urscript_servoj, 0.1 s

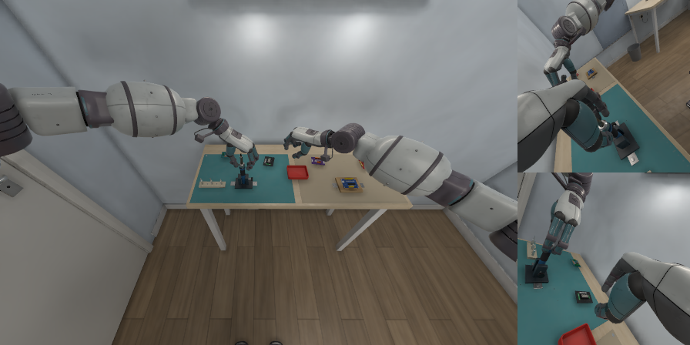R joints 72 53 -61 102 70 -32 -4, 774 -146 928, 27 26 -93, 65 66 38, 16, tips 21 32 153, 23 83 154, 9 54 93. L joints 115 39 -111 92 126 -47 -62, 701 68 918, -1 0 -100, 9 100 0, 33, tips 22 -31 153, 34 -85 155, 9 -84 155. Torso joints 483. Base. Head 0 49. Camera 192 0 1444, 66 0 -75, 0 -100 0
servoj([1.2612, 0.9213, -1.0561, 1.7842, 1.2199, -0.5514, -0.0726]) # right
rq_move(221) # right
set_thumb([0.021, 0.032, 0.153]) # right
set_index([0.023, 0.083, 0.154]) # right
set_middle([0.009, 0.054, 0.093]) # right
servoj([2.0029, 0.6810, -1.9459, 1.6002, 2.1962, -0.8176, -1.0765]) # left
rq_move(184) # left
set_thumb([0.022, -0.031, 0.153]) # left
set_index([0.034, -0.085, 0.155]) # left
set_middle([0.009, -0.084, 0.155]) # left
set_torso([0.483])
set_base([0.000, 0.000, 0.0000])
set_head([-0.0011, 0.8496])

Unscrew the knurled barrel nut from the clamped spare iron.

servoj([1.2619, 0.9224, -1.0558, 1.7833, 1.2251, -0.5502, -0.0765]) # right
set_index([0.022, 0.083, 0.154]) # right
servoj([1.9317, 0.5953, -1.8409, 1.4438, 2.2570, -1.1451, -1.4700]) # left
set_thumb([0.022, -0.032, 0.153]) # left
set_base([0.000, 0.000, 0.0002])
